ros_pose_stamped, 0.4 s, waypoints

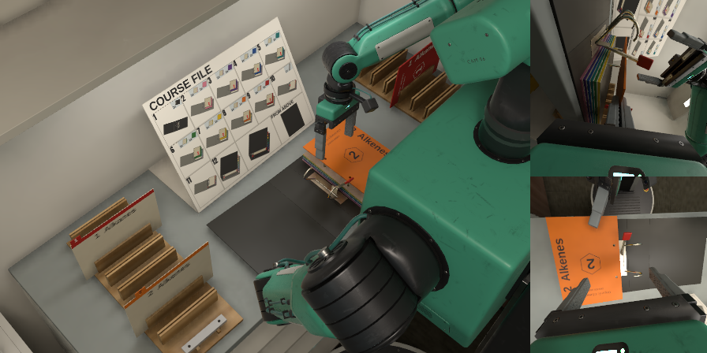R 458 -216 981, -17 18 -97, -8 98 19, 110. L 341 -246 907, 90 -44 0, 0 -1 100, 2. Base. Camera -86 574 2086, 42 -43 -79, -72 -70 0
right_pose: {position: {x: 0.4578, y: -0.2161, z: 0.9807}, orientation: {x: 0.047, y: -0.991, z: -0.094, w: 0.083}}
right_gripper: {position: 0.1100}
left_pose: {position: {x: 0.3413, y: -0.2461, z: 0.9066}, orientation: {x: 0.603, y: 0.373, z: 0.375, w: 0.598}}
left_gripper: {position: 0.0022}
base: {forward: 0.0000, left: 0.0000, turn_left: 0.000}

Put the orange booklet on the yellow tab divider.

right_pose: {position: {x: 0.4579, y: -0.2161, z: 0.9807}, orientation: {x: 0.047, y: -0.991, z: -0.094, w: 0.083}}
left_pose: {position: {x: 0.3435, y: -0.2447, z: 0.9034}, orientation: {x: 0.609, y: 0.379, z: 0.366, w: 0.593}}
left_gripper: {position: 0.0000}
base: {forward: 0.0001, left: 0.0001, turn_left: 0.000}
